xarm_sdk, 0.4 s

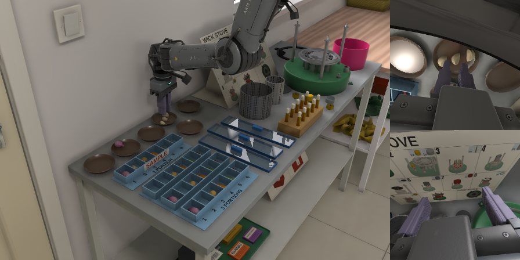R 349 -277 255, 48 -7 -87, 8 -99 12, 94. L 470 162 50, 0 0 -100, 9 -100 0, 18. Base. Camera -356 1075 739, 51 -67 -53, -80 -60 0
right.set_servo_cartesian([349.2, -277.4, 255.4, 171.9, -28.0, 8.3])
right.set_gripper_position(850)
left.set_servo_cartesian([470.5, 161.6, 49.7, -180.0, -0.1, 5.3])
left.set_gripper_position(161)
base.move(0.0, 0.0, 0.0)

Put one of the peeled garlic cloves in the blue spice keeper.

right.set_servo_cartesian([349.5, -277.3, 255.6, 171.9, -28.0, 8.3])
left.set_servo_cartesian([469.2, 161.4, 22.5, -180.0, -0.1, 3.6])
base.move(-0.1, -0.1, 0.0)
